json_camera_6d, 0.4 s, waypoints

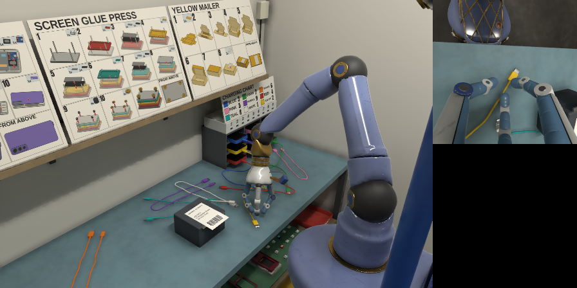R 136 218 1181, -5 99 9, -93 -2 -36, 26, tips 0 -22 147, 17 10 147, -18 10 147. Base. Camera 759, 0 -89 -45
{"arm": {"position": [0.136, 0.218, 1.181], "rotation": [0.359, 0.099, -0.928, -0.932, -0.017, -0.362], "gripper": 0.026, "thumb": [0.000, -0.022, 0.147], "index": [0.017, 0.010, 0.147], "middle": [-0.018, 0.010, 0.147]}, "base": [0.000, 0.000, 0.000]}

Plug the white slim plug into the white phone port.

{"arm": {"position": [0.136, 0.200, 1.172], "rotation": [0.359, 0.098, -0.928, -0.932, -0.018, -0.362], "gripper": 0.032, "thumb": [0.000, -0.024, 0.146], "index": [0.021, 0.012, 0.146], "middle": [-0.021, 0.012, 0.147]}, "base": [0.000, 0.000, 0.000]}
